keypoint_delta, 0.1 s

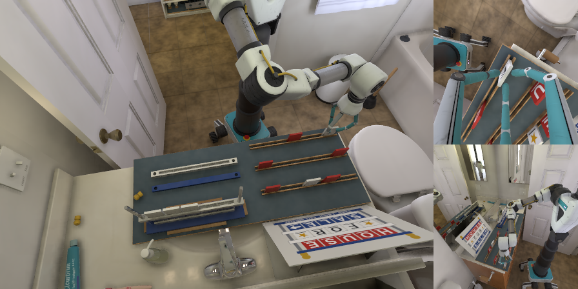R 460 862 532, 0 100 1, 16 1 -99, 28, tips 0 -20 199, 18 10 199, -18 10 200. Base. Camera 945, -4 88 47, 100 5 0

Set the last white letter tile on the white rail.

R500516500501500494500499503t500500500i500500500m500500500 B500500500
